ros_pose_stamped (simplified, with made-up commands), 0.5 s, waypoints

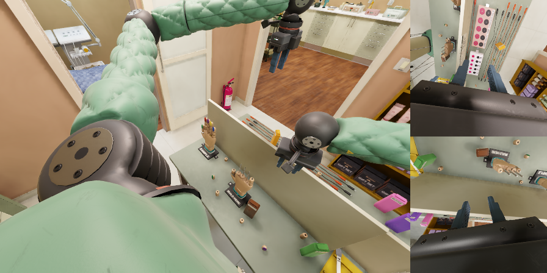R 523 149 1197, 15 7 -99, -38 93 1, 39. L 711 404 1403, 0 0 -100, 100 0 0, 41. Base. Head 53 46. Camera 114 70 1676, 41 55 -73, 80 -60 -1
right_pose: {position: {x: 0.5229, y: 0.1486, z: 1.1970}, orientation: {x: -0.192, y: 0.978, z: 0.019, w: 0.079}}
right_gripper: {position: 0.0395}
left_pose: {position: {x: 0.7106, y: 0.4042, z: 1.4025}, orientation: {x: -0.709, y: -0.705, z: -0.002, w: 0.001}}
left_gripper: {position: 0.0409}
base: {forward: 0.0000, left: 0.0000, turn_left: 0.000}
head: {pan: 0.924, tilt: 0.804}

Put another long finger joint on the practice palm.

right_pose: {position: {x: 0.5470, y: 0.0246, z: 1.1135}, orientation: {x: 0.076, y: 0.981, z: -0.016, w: 0.177}}
left_pose: {position: {x: 0.7111, y: 0.4049, z: 1.4021}, orientation: {x: -0.709, y: -0.705, z: -0.002, w: 0.001}}
base: {forward: 0.0000, left: -0.0001, turn_left: -0.001}
head: {pan: 0.923, tilt: 0.802}
